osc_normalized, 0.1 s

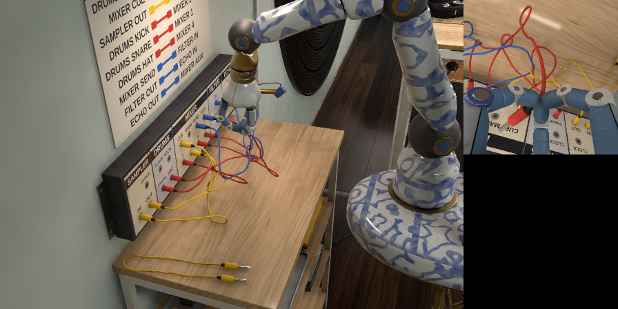R 502 82 240, 11 -4 -99, 14 99 -2, 0, tips 0 -10 133, 7 5 132, -4 3 133. Base. Camera 90 1079 896, 33 -76 -56, -93 -37 -5

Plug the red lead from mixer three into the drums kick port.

[0.056, 0.066, -0.050, -0.003, -0.007, 0.098, 1.00, 0.000, 0.000, 0.000, 0.000, 0.000, 0.000, 0.000, 0.000, 0.000, 0.000, 0.000, 0.000]
